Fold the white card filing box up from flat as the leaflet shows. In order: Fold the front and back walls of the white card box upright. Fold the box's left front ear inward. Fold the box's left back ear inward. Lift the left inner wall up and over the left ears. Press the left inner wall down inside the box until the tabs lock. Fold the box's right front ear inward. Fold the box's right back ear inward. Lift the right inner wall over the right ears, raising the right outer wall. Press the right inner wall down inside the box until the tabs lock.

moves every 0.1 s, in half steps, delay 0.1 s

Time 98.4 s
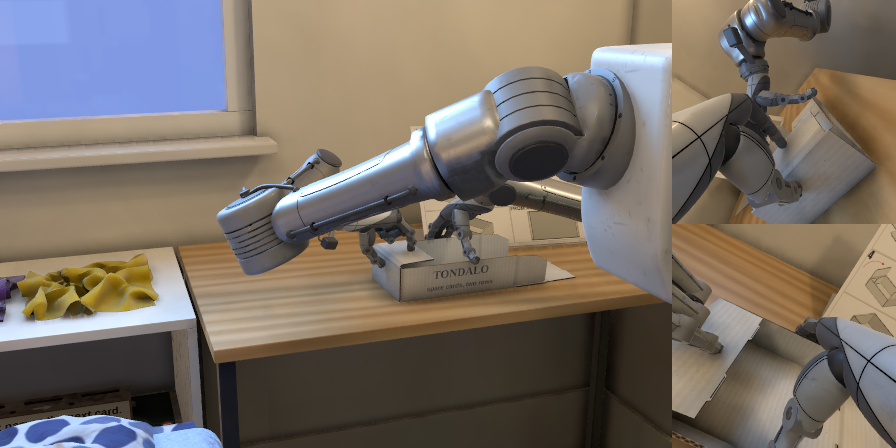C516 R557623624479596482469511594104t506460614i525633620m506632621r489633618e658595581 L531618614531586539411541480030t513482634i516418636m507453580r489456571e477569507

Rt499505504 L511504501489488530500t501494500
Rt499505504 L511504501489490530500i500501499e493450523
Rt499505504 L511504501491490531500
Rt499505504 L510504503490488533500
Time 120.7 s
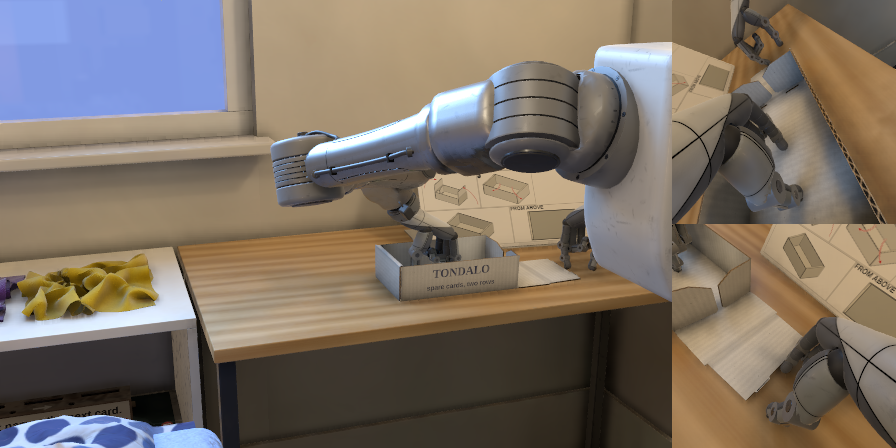C516 R627631636488593465443522579027t514521634i516580635m507547580r489544571e719575581 L551632621500600501408501460032t513486633i517423634m507453579r489456570e492560537

R490494497i500502500
R492486498500500500500
R492480498
R490478497
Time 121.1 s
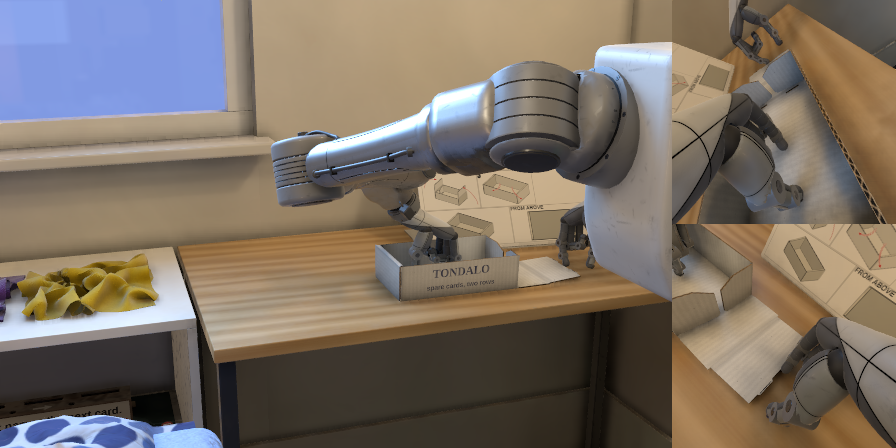C516 R626629636489593466444522579027t514521634i515580635m507547580r489544571e719575582 L551632621500600500408501460033t513487634i517423634m507453579r489456570e492560537

R486472497
R482468496i502503501
R479468494
R474470494
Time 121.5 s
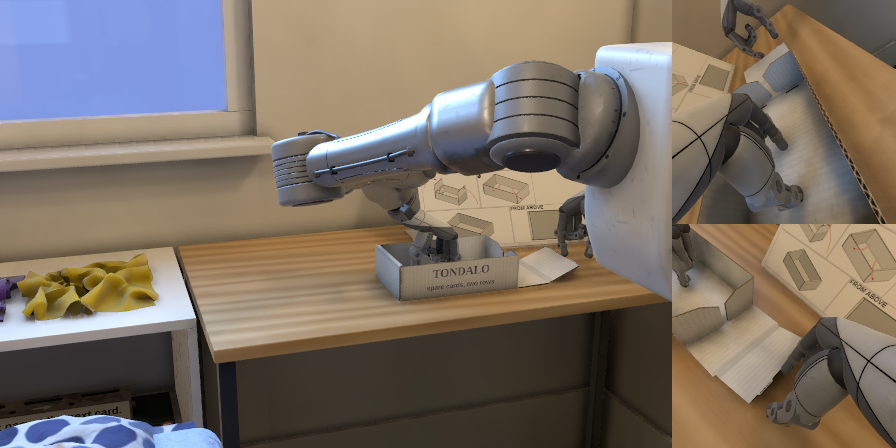C516 R624623635489593466444522580027t514521634i515580635m507547580r489544571e718573583 L552632621500600500408500460033t512487634i517423634m507453579r489456570e492560537

R469474491
R465478489i502505500
R463482488
R465488489
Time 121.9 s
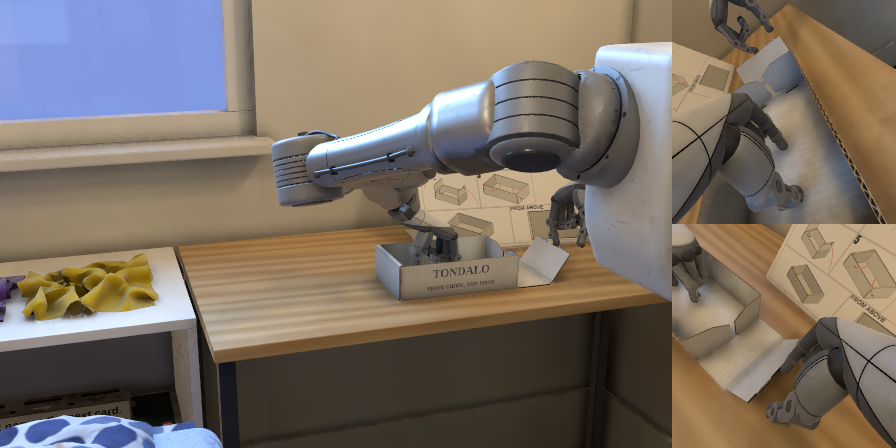C516 R618617633488593466444522580027t514521634i517580635m507547580r489544571e715571586 L551631621500600501408501460033t513487634i517423634m507453579r489456570e492560537

R476494495i501505501
hold
hold
hold
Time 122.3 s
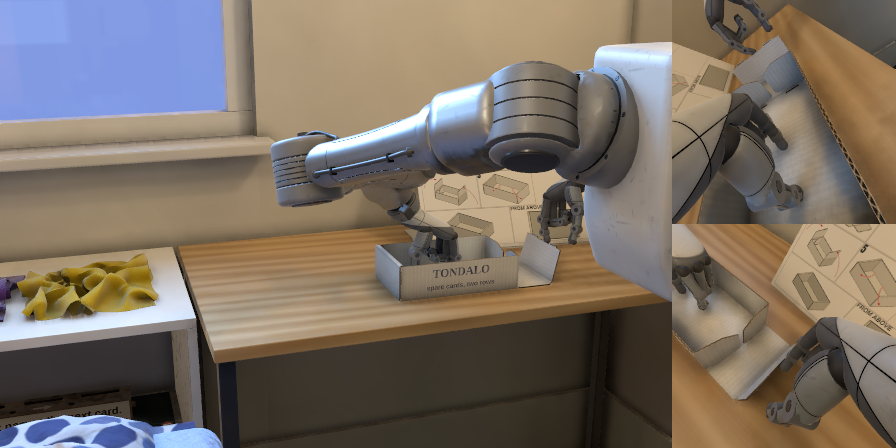C516 R615616633488593466443522579028t514521634i517582636m507547580r489544571e713572587 L551631621500600501408501460033t513486634i517423634m507453579r489456570e492560537

R512500504i500503500
R527498509i499502500
R537502512499504506500
R538508512496508513500i499501500
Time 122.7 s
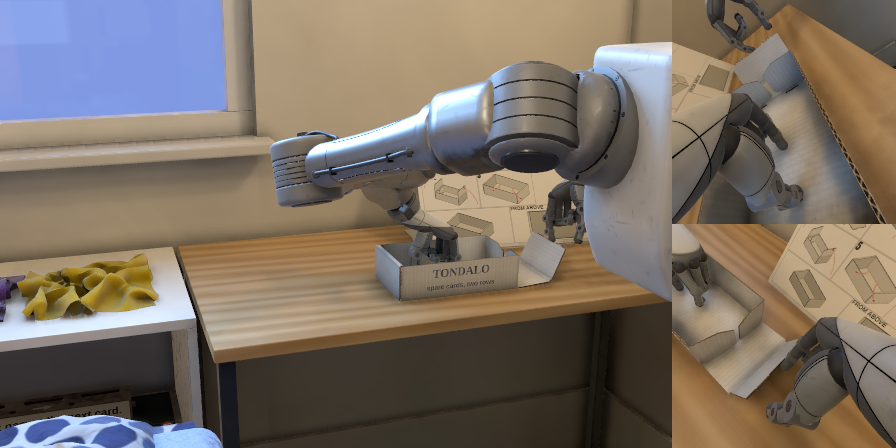C516 R619615634488593466443522579029t514521634i517584636m507547580r489544571e715571586 L551631621500600501408501460032t513486634i517423634m507453579r489456570e492560537

R538518510493512523500i500499500
R532528507492516530500i500498500
R524536505491518531500i500497500
R516538504491518531500
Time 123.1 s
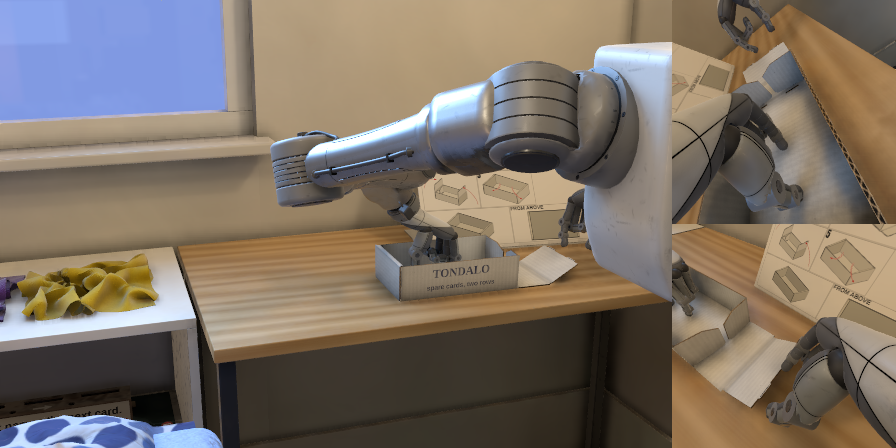C516 R626620635468587463448516584028t514520634i516583636m507547580r489544571e724574579 L551631621500600501408501460033t513486634i517423634m507453579r489456570e492560537

R507540499491518531500
R499542497492518530500
R486538493494514526500
R473532491495510520500
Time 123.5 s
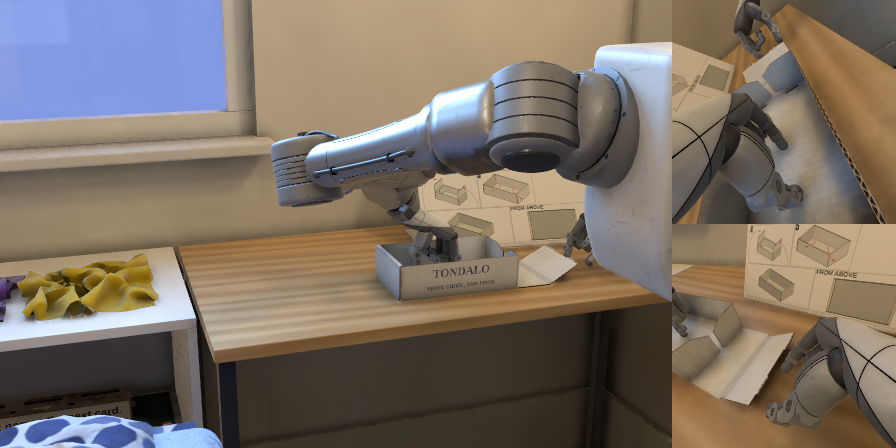C516 R626627635445575464456511589028t514520634i516581636m507547580r489544571e728584569 L551631621500600501408501460033t513486634i517423634m507453579r489456570e492560537

R463522488497506510500
R457512488
R454500488
R456492489
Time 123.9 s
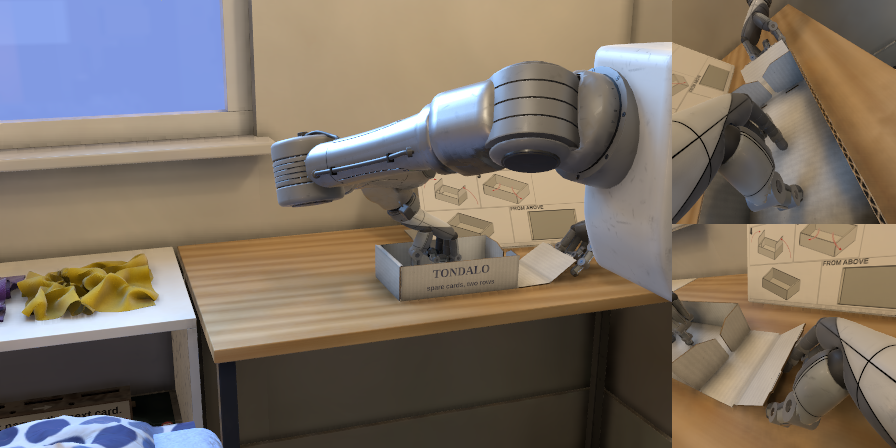C516 R618631632438570465459509591028t514520634i516581636m507547580r489544571e724591566 L551631621500600501408501460033t513486634i517423634m507453579r489456570e492560537

R464480491506496501500
R479472494513490500500
R488476496521484499500
R492482498527480500500
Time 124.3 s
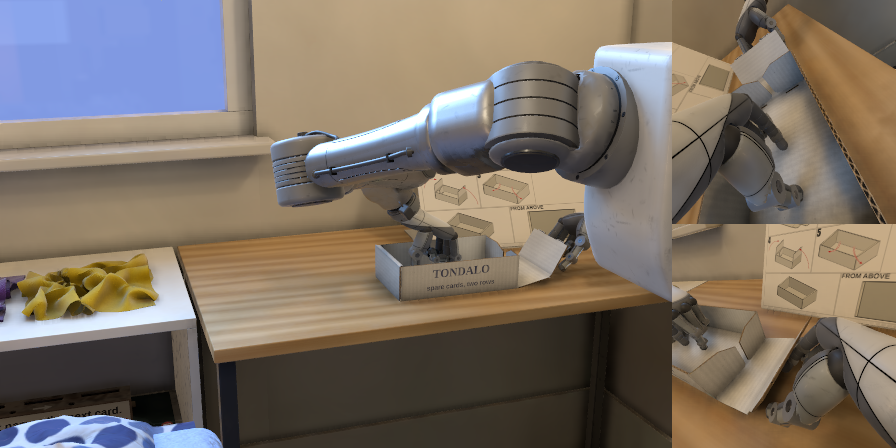C516 R612627631440573467454503589028t514520634i516582636m507547580r489544571e721592567 L551631621500600501408501460033t513486634i517423634m507453579r489456570e492560537

R493486501530476499500
R493486501530476499500
R491488500529476501500i501499499
R491488500529476501500
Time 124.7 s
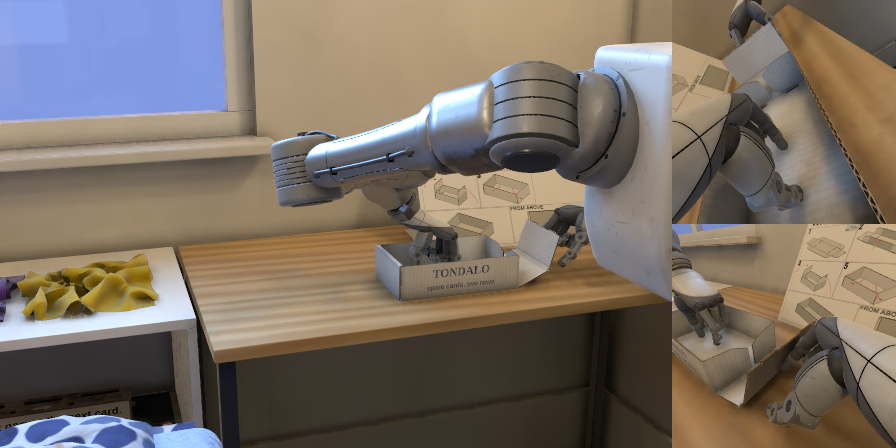C516 R611623631446580475438483577027t514520634i516581635m507547580r489544571e723588570 L551631621500600501408501460033t513486634i517423634m507453579r489456570e492560537

R489488499529476501500
R488488501527476500500
R487488500527476500500
R487488500529476501500i500501501
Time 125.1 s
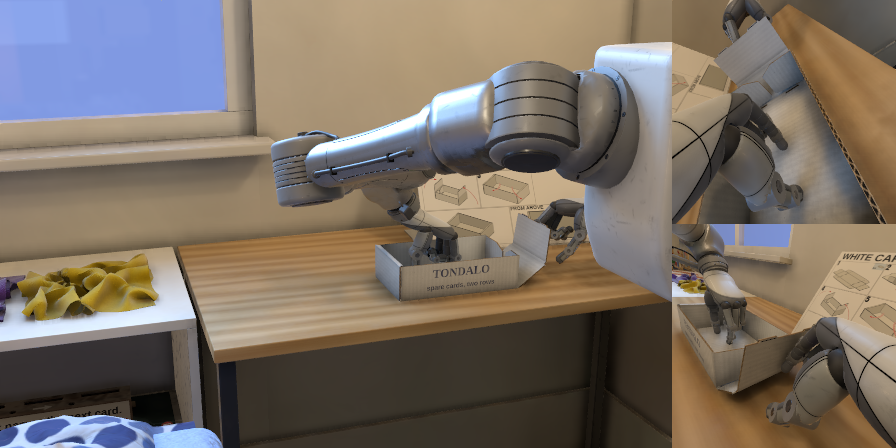C516 R609621631450585483426468559027t514520634i516580635m507547580r489544571e723584573 L551631621500600501408501460033t513486634i517423634m507453579r489456570e492560537

R486490502528474503500
R483490503526474502500
R484492501526474502500
R482492500527474504500i500502501
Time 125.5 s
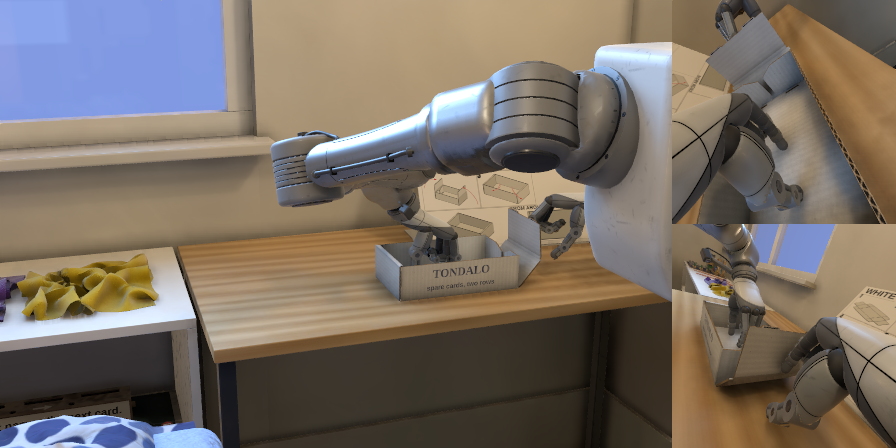C516 R606619632451586491418458540027t514520634i516580635m507547580r489544571e722581576 L551631621500600501408501460033t513486634i517423634m507453579r489456570e492560537

R481494502527474504500
R479494501527474504500i501503500
R479494503526474506500
R479496503526474506500
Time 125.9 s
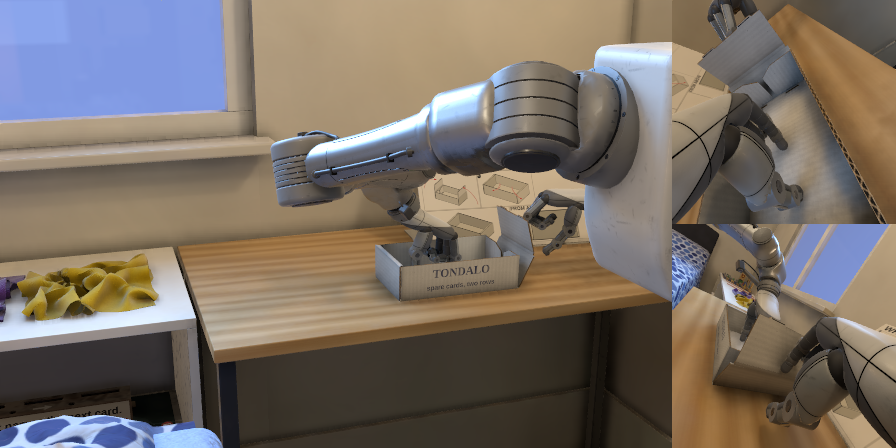C516 R602617632448585499415448510027t514521634i517581635m507547580r489544571e717582578 L551631621500600501408501460033t513486634i517423634m507453579r489456570e492560537

R479498503526474506500
R479498503526474506500i499502500
R477500502525474508500i499502500
R477500502525476508500
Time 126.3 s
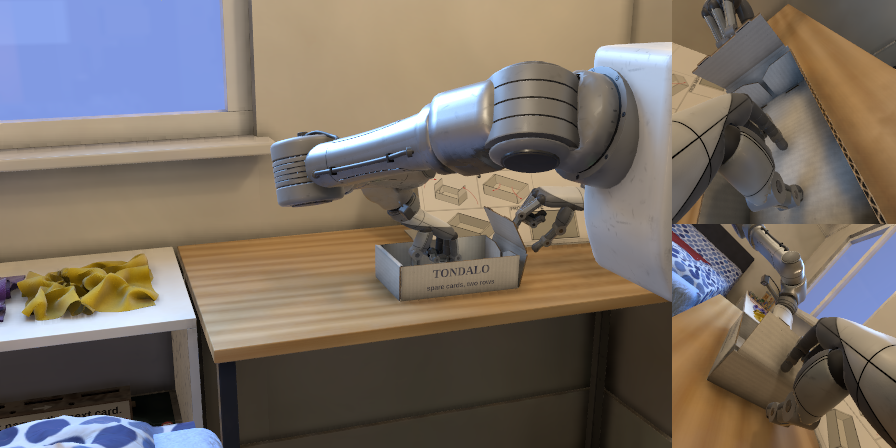C516 R598616633443582505418444487027t514521634i517581635m507547580r489544571e712585579 L551631621500600501408501460033t513486634i517423634m507453579r489456570e492560537

R474500503524478505500
R469502500521480506500
R465502494511486510500
R463504488503492513500
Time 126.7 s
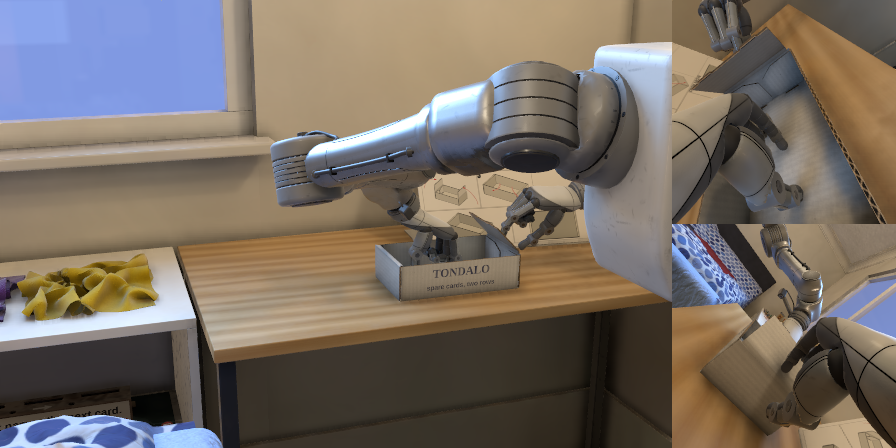C516 R592616633437577508425444465027t514521634i516580635m507547580r489544571e704588581 L551631621500600501408501460033t513486634i517423634m507453579r489456570e492560537

R465506485496494516500
R467506486495494515500i500503501
R479506492496496509500
R492504498
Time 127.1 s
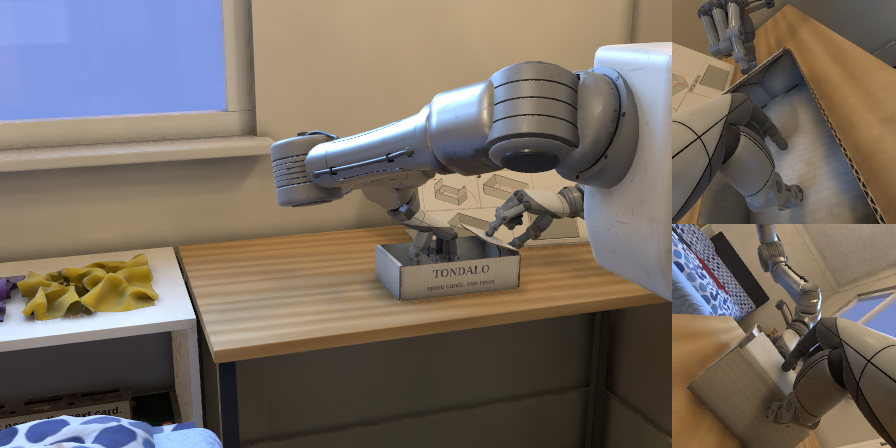C516 R585616630429570504434435462028t514521634i516583636m507547580r489544571e697594579 L551631621500600501408501460032t513486634i517423634m507453579r489456570e492560537

Re501496503
Ri501499500
Ri501498500
R498502499499502497500
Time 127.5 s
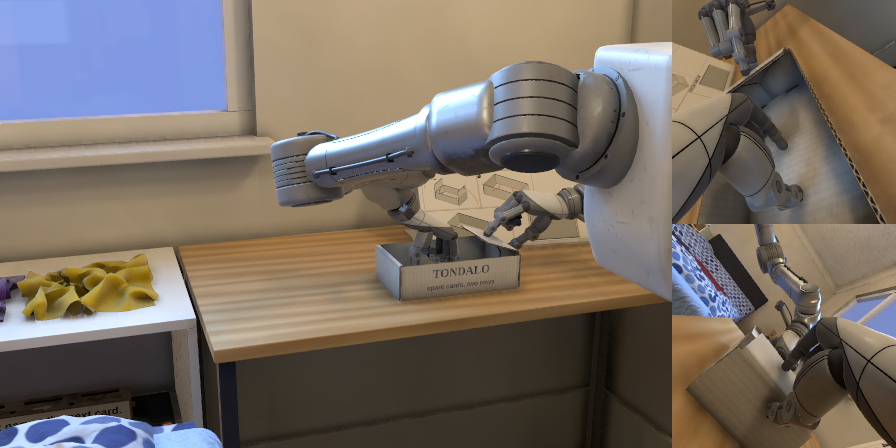C516 R584616630428570503434434463029t514520634i516584636m507547580r489544571e696594579 L551631621500600501408501460032t513486634i517423634m507453579r489456570e492560537

R494504499503504486500i501497500
R490504497508508475500i501497499
R488504496509510469500t500500499i500497499
R488504496509512469500
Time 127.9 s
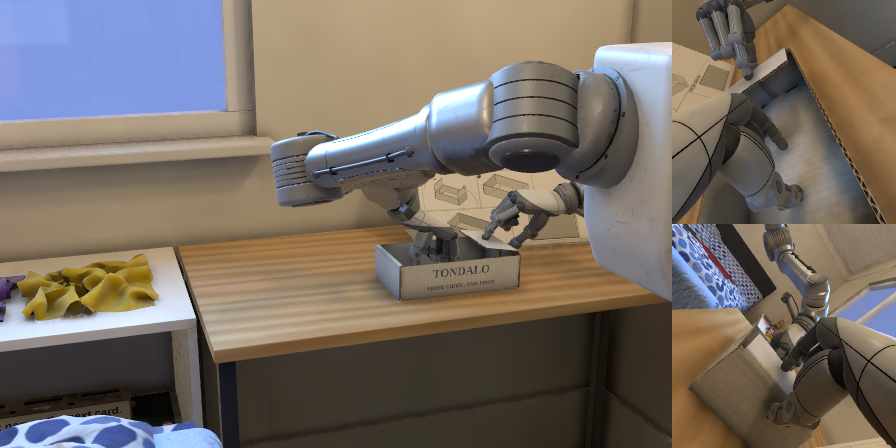C516 R583617629440580510423447464028t514520634i517582635m507547580r489544571e699588583 L551631621500600501408501460032t513486634i517423634m507453579r489456570e492560537

R489504499509512469500i500498500
R489506499509510469500t500505500i500496500e498454530
R490506497510510467500t501509499i501492499m500500497r500500497
R492506498510510467500t500507499i500495499
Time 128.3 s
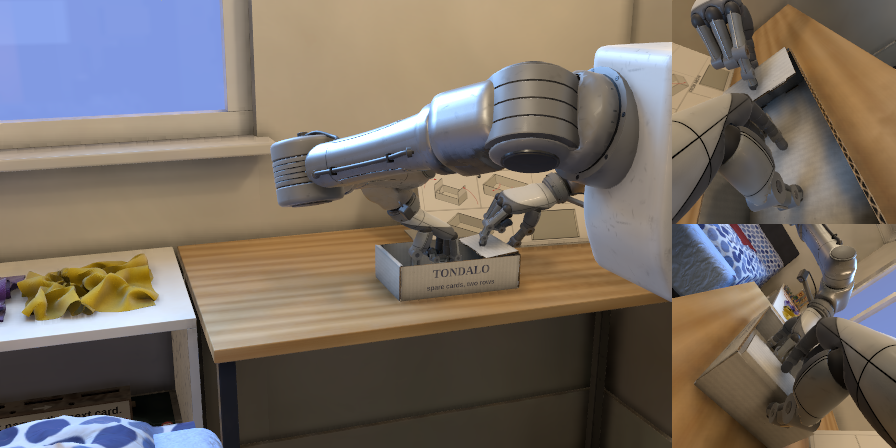C516 R582618629459589518412466467026t514521634i516580635m507547580r489544571e700581587 L551631621500600501408501460032t513486634i517423634m507453579r489456570e492560537

R490506497509512469500t500507499i500494499m500500496r500500497
R489508499509512469500t500507500m500500497r500500497
R489508499509510469500t500506499m500500497r500500497
R492508498509510469500t500505500i500500501m500500497r500501497
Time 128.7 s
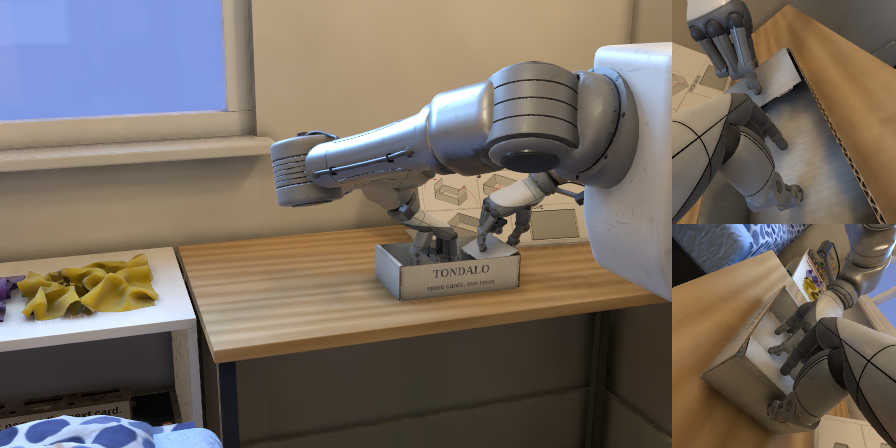C516 R582619629483595527404490473022t514523634i516575634m507547575r489544567e695576592 L551631621500600501408501460032t513486634i517423634m507453579r489456570e492560537

R492510498509512469500t500503500i500502501
R492512498509512469500t500502500r500501500
R494512499509510469500t500501500i500499500m500500501r500500501
R497512496507510468500t500502500i500497499r500499501
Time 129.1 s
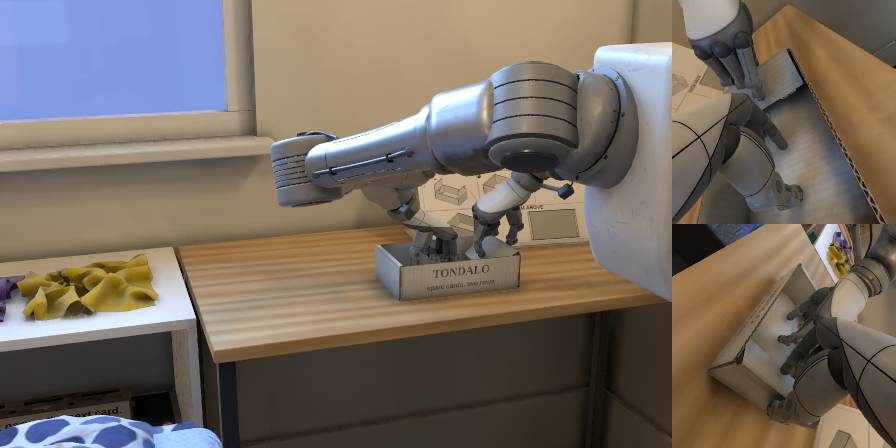C516 R582621629507594534403514481023t514523634i516576635m507547572r489545565e687573595 L551631621500600501408501460032t513486634i517423635m507453579r489456570e492560537

R502514496507510472500
R504516497507508477500t501507499i501495500m499500507r500499506
R505518498504504484500t501508499i501495500m500500505r500500504
R505516503t501508498i501494499m500500502
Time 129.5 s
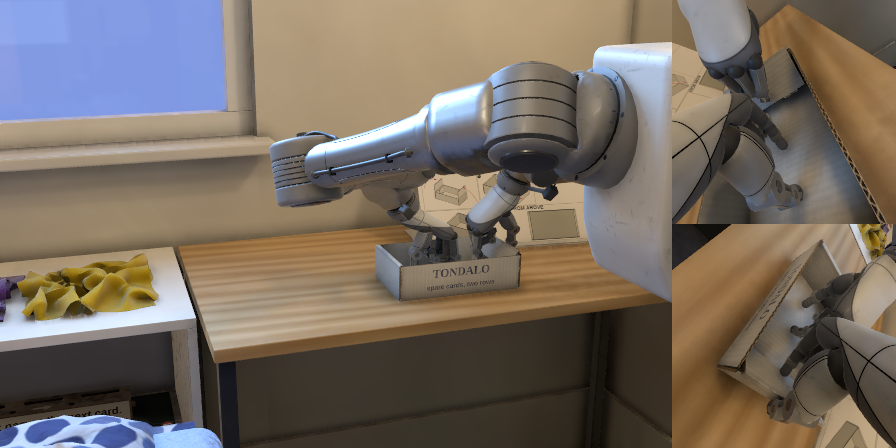C516 R583623629527588538406533489019t514525634i516574635m507547577r489543569e678570597 L551631621501600501408501460032t513486633i517422635m507453579r489456570e492560537

R505516503499500497500t500508499i501493499m500500498r500501498
R505514503t500508499i501493499m500500497r500501497
R506506505t500508499i501493499
R510498507t500510498i501492498
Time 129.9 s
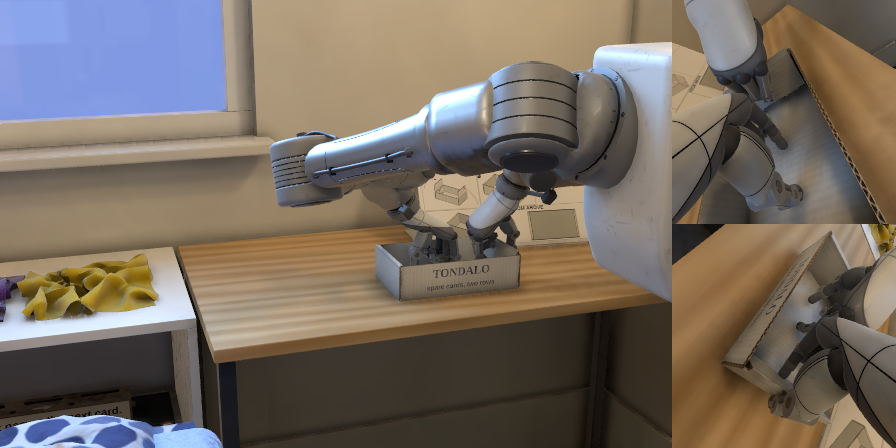C516 R584626629528588538407535489012t515530634i517569634m507547576r489545567e677571597 L551631621501600501408501460032t513486633i517422635m507453579r489456570e492560537

R512492508498500504500t500510497i501489497m500500499r500500499
R513488511498498508500t500509497i502486496
R513490511496494518500t499509498i502484495
R512496508493490528500t499507499i502483495
